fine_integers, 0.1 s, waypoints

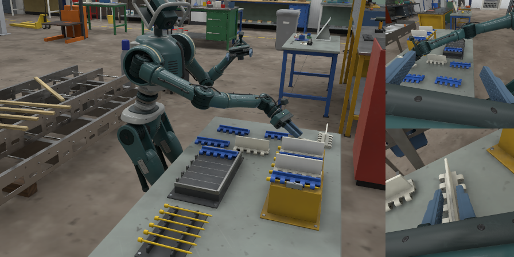R 739 -114 79, 81 -26 -52, -31 -95 -1, 23. L 374 248 319, 18 -98 -11, -96 -16 -22, 110. Base. Camera 817 -1700 709, -31 87 -37, 94 34 2
73919,-11402,7854,25877,-4126,14482,2306,37366,24797,31924,13300,-13836,14346,11000,0,0,0

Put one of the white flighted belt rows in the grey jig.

74092,-11618,6923,25959,-4137,14401,2306,37364,24792,31928,13298,-13837,14345,11000,9,5,1
